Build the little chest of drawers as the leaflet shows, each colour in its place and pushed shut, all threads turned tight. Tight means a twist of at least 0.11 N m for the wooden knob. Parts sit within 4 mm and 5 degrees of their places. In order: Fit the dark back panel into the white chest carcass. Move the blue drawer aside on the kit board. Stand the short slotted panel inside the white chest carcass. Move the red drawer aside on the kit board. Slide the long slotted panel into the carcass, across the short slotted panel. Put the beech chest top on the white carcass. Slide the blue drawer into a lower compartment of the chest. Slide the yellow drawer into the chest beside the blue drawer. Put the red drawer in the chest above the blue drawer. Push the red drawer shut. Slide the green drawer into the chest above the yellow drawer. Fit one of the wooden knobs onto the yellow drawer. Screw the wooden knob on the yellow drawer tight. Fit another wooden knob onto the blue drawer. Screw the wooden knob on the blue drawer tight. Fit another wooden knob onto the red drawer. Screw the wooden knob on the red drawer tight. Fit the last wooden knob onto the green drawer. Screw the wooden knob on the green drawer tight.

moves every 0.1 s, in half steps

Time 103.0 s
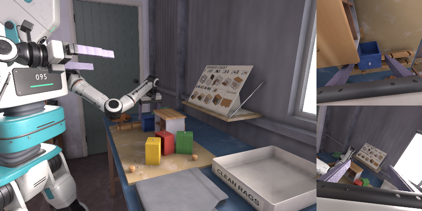C513 R450498410567507574572472437128e392557322 L482589538488594532406500465105e443555466

L499510504
L499506502
hold
L500502500
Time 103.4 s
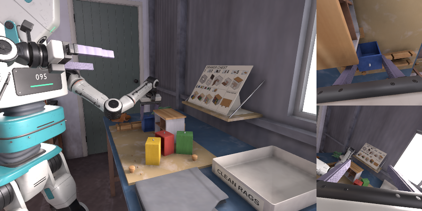C513 R450498410567507574572472437128e392557322 L482590539488594532406500466080e443554465

hold
L500502500500500500491
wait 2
L500496500
L500488500
L500470500e511476493
L500456500e517460485
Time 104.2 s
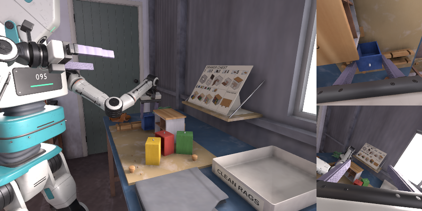C513 R450498410567507574572472437128e392557322 L482586539489594532406500466079e444552465

L500450500e520452485
L500450500502498501500e515454487
L500460500e512464491
L500474500e507482498
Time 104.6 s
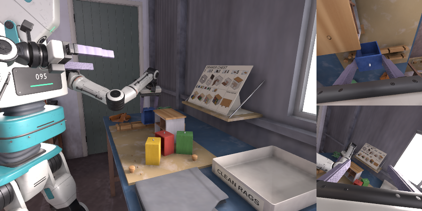C513 R450498410567507574572472437128e392557322 L482577539488594533406500465079e448543462

L500486500
hold
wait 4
L500502500
hold
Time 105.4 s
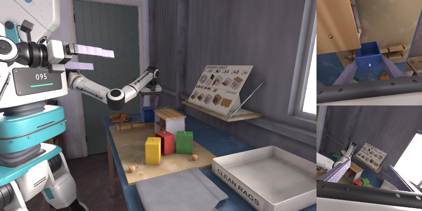C513 R450498410567507574572472437128e392557322 L482575539488594533406500465079e448542462

hold
hold
B500500505
B500500519
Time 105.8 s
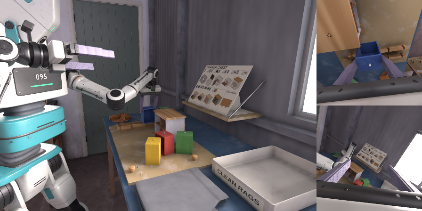C513 R451498411566507574573472438128e393557323 L481575540487594533407500464079e448542463

L499500502 B501500537
R500500503 B501500551
R502500504 B500500555
L499500502 B500500550
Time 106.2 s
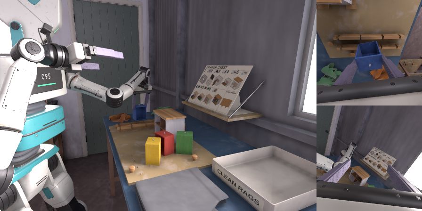C513 R453498427554507584582472449128e408557330 L463576559483594530413500450079e443542476

B500500536
R500500497 L501498498 B500500517
R499500494 L504498495
hold
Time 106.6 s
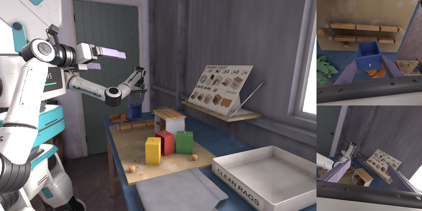C513 R453498431550507586584472453128e415557334 L457576564481594529416500446079e440542482

hold
hold
hold
hold
Le499506504
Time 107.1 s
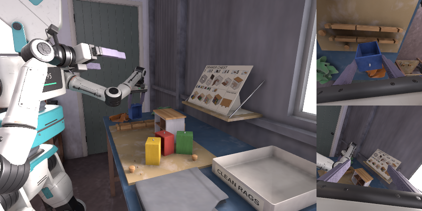C513 R453498431550507586584472453128e415557333 L457575564481594529416500446079e440542482

Le493524515
Le487536526
Le485540532
L500500500500502500500e487534530
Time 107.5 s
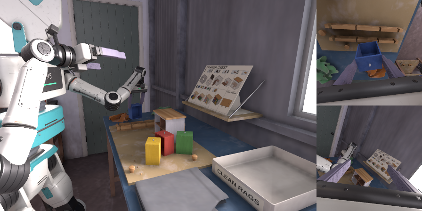C513 R453498431550507586584472453128e415557333 L457575564481594530416500446079e438549487

L501500498500508500500e493518512
L501500498497516500500e497504495
L502498494497528500500
L503498492498542503500
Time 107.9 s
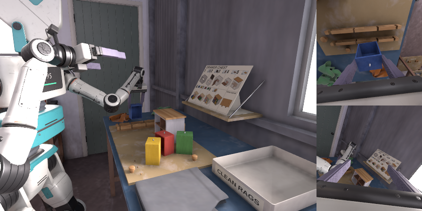C513 R453498431550507586584472453128e415557333 L458575563486594531408499462079e436552487

L505498491499554504500
L505498491499560504500
L505498491499562504500
L505498491501562506500
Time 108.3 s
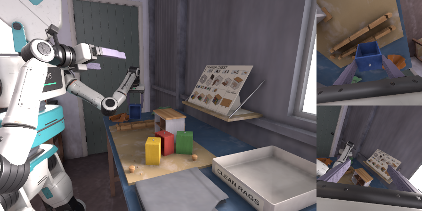C513 R453498431550507586584472453128e414557333 L459575561498594534400496507079e433556484

L506498489504562508500
L506498489507562508500
L505498491508562506500
L505498491509560507500
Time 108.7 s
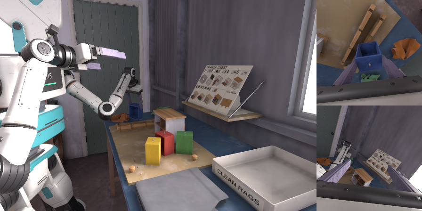C513 R453498431550507586584472453128e414557333 L460575559511592537415489552079e430561483

L506496489511560509500
L506498489512560507500
L505496491515560507500
L505496491517560508500
